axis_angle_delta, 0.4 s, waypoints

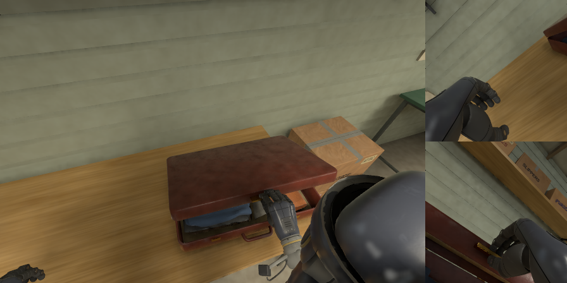R 308 -333 1070, 84 -20 -51, 50 -12 86, 4, tips 15 38 124, 21 57 125, 4 58 125, -12 58 121, -27 55 109. L 362 304 1081, 26 -5 -97, -94 20 -26, 42, tips 15 -18 124, 21 -75 125, 4 -76 125, -12 -76 121, -27 -78 109. Base. Head -27 46. Camera 103 -37 1669, 62 -32 -72, -46 -89 0

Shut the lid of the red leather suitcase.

right position: -1.6 0.4 -3.8; rotation: -0.24 -0.97 -0.01 3.9; gripper: 0.0; thumb: 0.2 1.4 -0.6; index: -0.1 -0.7 -0.2; middle: 0.0 -0.3 -0.1; ring: 0.0 -0.1 0.0; little: 0.0 0.0 0.0
left position: 0.0 0.0 0.0; rotation: 0.97 0.23 0.04 0.1; thumb: 0.0 0.0 0.0; index: 0.0 0.0 0.0; middle: 0.0 0.0 0.0; ring: 0.0 -0.1 0.0; little: 0.0 0.0 -0.1
base: 0.0 0.0 0.0
